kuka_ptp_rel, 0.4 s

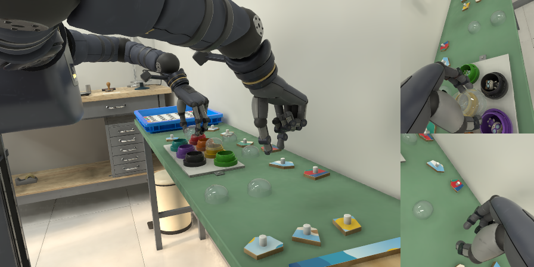R joints 109 82 -117 122 76 -47 21, 471 -310 138, 0 0 -100, 91 42 0, 12, tips 15 28 124, 15 66 125, 7 44 74, -10 41 66, -21 39 60. L joints 89 54 -104 125 72 -42 14, 427 96 96, 1 0 -100, -45 89 0, 46, tips 16 -14 124, 24 -74 125, 6 -76 125, -10 -42 56, -22 -42 51. Torso joints 665. Base. Camera 179 -829 301, 27 94 -22, 95 -30 -8

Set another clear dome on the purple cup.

R: PTP_REL {A1 -0.03, A2 0.04, A3 -0.01, A4 -0.05, A5 0.05, A6 0.06, A7 -0.10}
R: GRIP(12.7)
L: PTP_REL {A1 -2.58, A2 5.37, A3 -2.18, A4 0.29, A5 3.14, A6 3.31, A7 -11.17}
L: GRIP(31.0)
